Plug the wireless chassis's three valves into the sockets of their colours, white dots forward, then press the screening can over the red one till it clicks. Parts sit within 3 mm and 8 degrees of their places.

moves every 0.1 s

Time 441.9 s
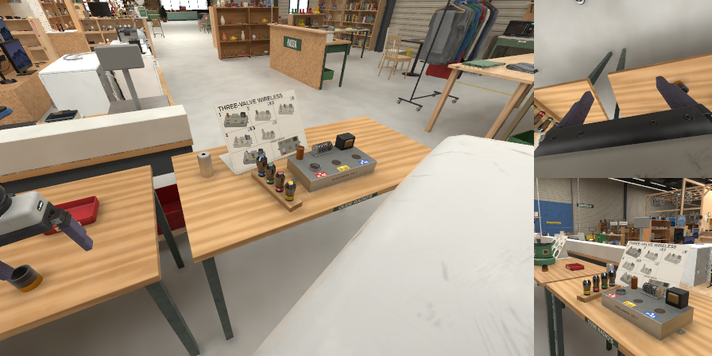C537 R403592302504599510410508458110e404559210 E455538

hold
B501499497
B503495488
B506489476
B509483464
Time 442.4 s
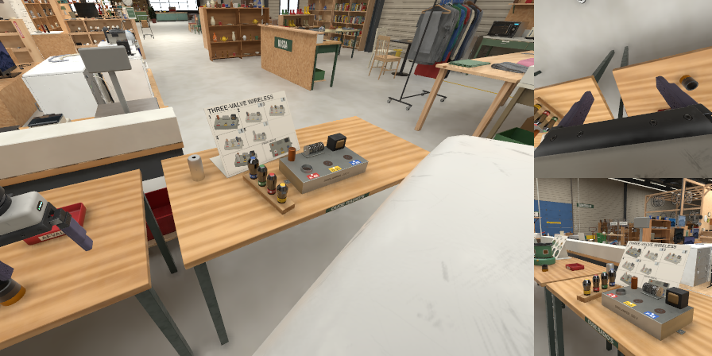C537 R403592302504599510410508458110e403559207 E455538

B512478453
B515474444
B516471436
B517468430
B518466426
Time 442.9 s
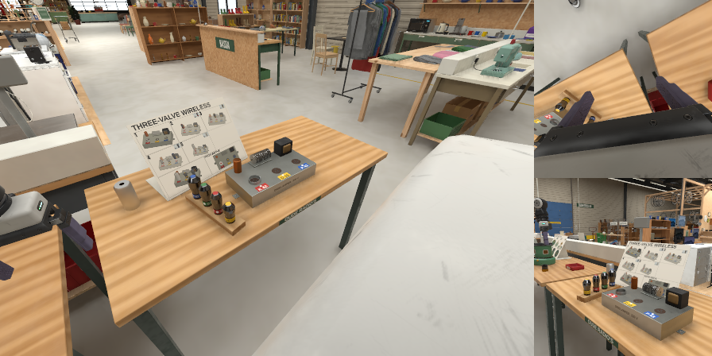C537 R403592302504599510410508458110e403559204 E455538

B519464423
B518464423
B518465424
B517467428
B516470434
